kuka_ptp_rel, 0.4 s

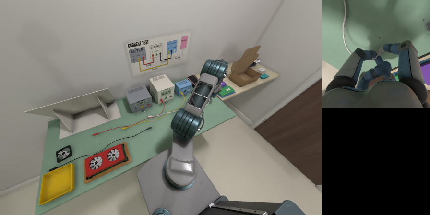R joints 37 25 48 74 6 59 18, 401 -528 49, -5 -1 -100, 10 -99 0, 0, tips 0 -11 158, 39 0 157, 0 6 155, 23 0 98. Torso joints 591. Base. Head -28 51. Camera 7 128 737, 55 -29 -78, -46 -89 0

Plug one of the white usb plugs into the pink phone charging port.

PTP_REL {A1 0.00, A2 -0.02, A3 -0.40, A4 -0.04, A5 0.08, A6 0.44, A7 -0.06}
